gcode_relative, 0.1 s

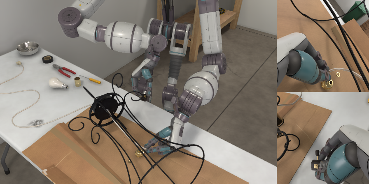R 564 97 846, 55 42 -72, 6 -88 -47, 20, tips 23 37 153, 30 77 154, 6 77 154. L 829 227 793, 37 -77 -53, -68 -61 41, 0, tips 27 -47 156, 31 -67 156, 9 -56 79. Camera 1541 467 1667, -73 -30 -61, -38 92 0

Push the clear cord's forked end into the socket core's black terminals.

T1 G91 G1 X3.3 Y5.6 Z-0.9 A0.9 B-1.4 C-3.0 S5.3
T2 G91 G1 X-6.7 Y-2.5 Z2.9 A-1.9 B3.0 C-1.4 S0.0
T2 M100 (thumb) 0.4 -2.9 -1.8
T2 M100 (index) 0.9 2.5 -1.8
